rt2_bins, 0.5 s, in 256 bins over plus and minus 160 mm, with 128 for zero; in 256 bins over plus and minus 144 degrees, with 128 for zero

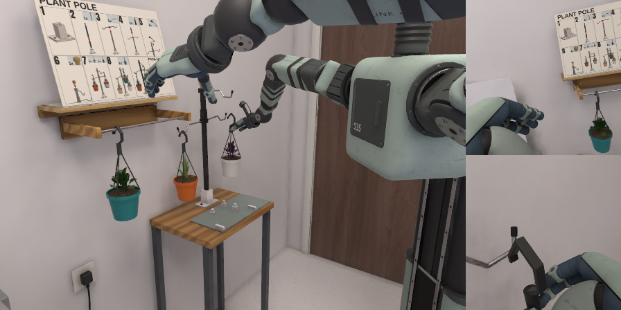R 327 -845 1048, 80 -27 -53, -32 -95 0, 9, tips 13 27 104, 20 48 105, 5 49 105, -8 36 47. L 494 62 1288, -4 -70 -72, -92 30 -24, 81, tips 13 10 103, 18 -89 104, 3 -89 105, -11 -90 102. Base. Camera 472 656 1333, -10 -96 -26, -99 10 -1

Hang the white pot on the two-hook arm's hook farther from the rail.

0 153 108 126 128 128 127 255 128 128 128 128 128 128 128 128 128 128 128 128 128 128 128 128 128 128 0 128 128 128 128 128 128 128 128 128 128 128 128 128 128 128
